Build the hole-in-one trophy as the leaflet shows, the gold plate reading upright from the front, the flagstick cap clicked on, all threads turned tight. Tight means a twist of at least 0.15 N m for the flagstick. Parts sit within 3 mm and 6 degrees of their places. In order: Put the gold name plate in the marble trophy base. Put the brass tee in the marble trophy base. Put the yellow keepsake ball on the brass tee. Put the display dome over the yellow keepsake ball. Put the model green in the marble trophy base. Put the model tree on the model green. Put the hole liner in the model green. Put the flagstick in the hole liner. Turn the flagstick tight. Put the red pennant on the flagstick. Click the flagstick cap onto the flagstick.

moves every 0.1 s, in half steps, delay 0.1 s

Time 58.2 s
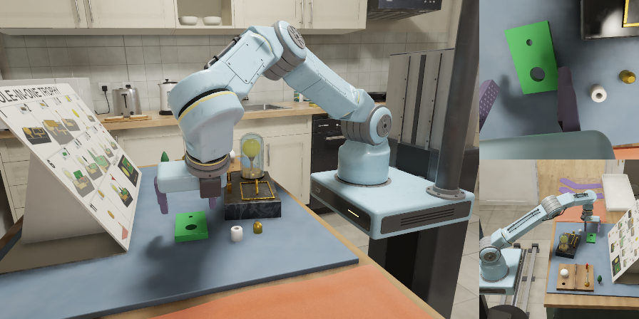C515 R485554372491589544598500519071e521487422

R498516507
R495532516
R493540520
R493536518e481514515
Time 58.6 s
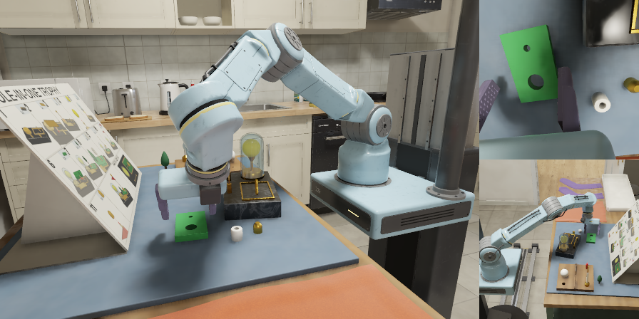C515 R484559375492589544598500519071e519489424

R494526512e483514510
R492516509
R494508502
R497504500
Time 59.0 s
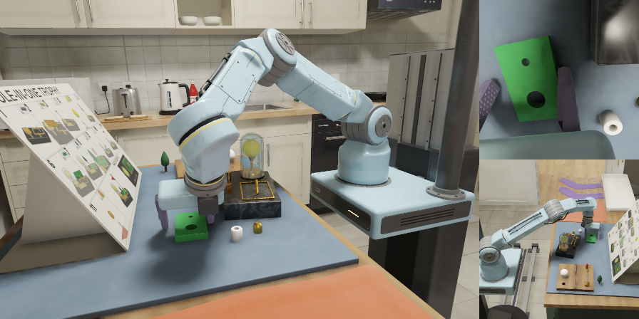C515 R483564377492589544598500519071e516491426

hold
R500498500500500500478
hold
R500500500
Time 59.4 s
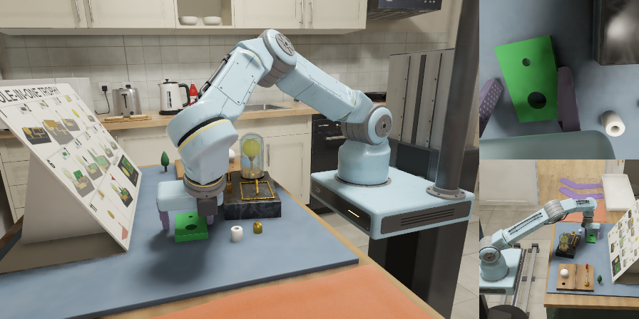C515 R483564377492589544598500519056e516491425

hold
hold
hold
R501478502500502500490
R504456502
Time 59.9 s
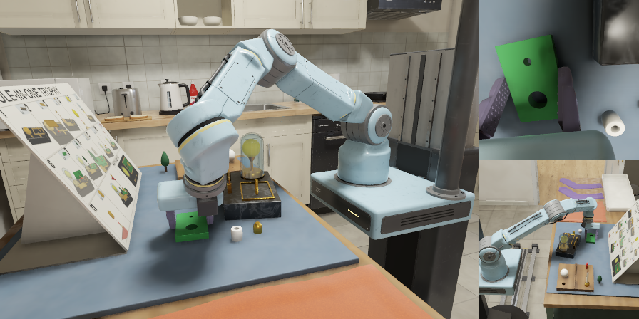C515 R483563377492589544598500519055e517490426

R512438506
R522434513500502500500
R541436527500506500500
R559446541502508499500e521438547
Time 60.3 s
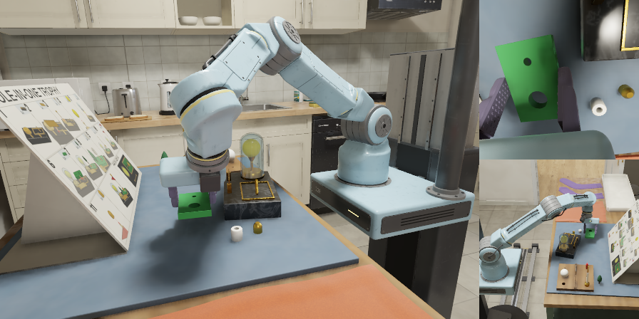C515 R487550379492590544599501517055e521480430

R577464552502510499500e519440558
R588482559500510500500
R590492559500510500500
R583498553502510499500
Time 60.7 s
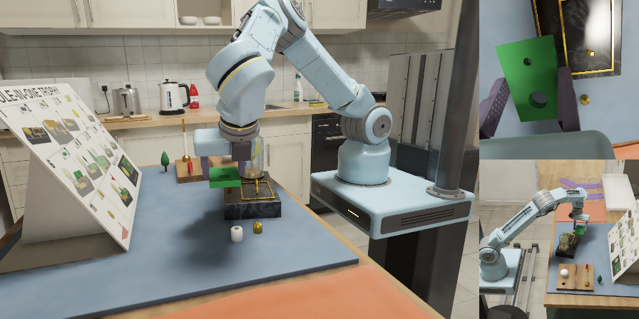C515 R503544391495589545599501510055e526467442

R554518535502508499500
R529538518
R512544509e477520503
R504538502e477520500
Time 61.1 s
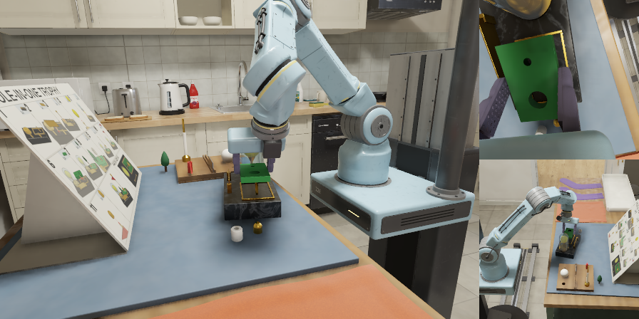C515 R514549397497589546600500506055e526466445

R500524500e488512497
hold
R500502500
hold
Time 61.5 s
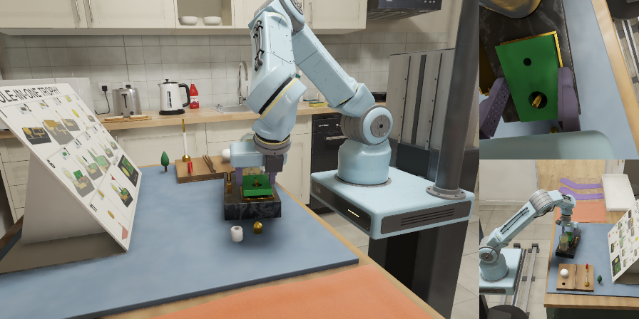C515 R514553398497589545600500506055e524468445

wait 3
R500500500497500500500
R500504500
R500508500
R500512500
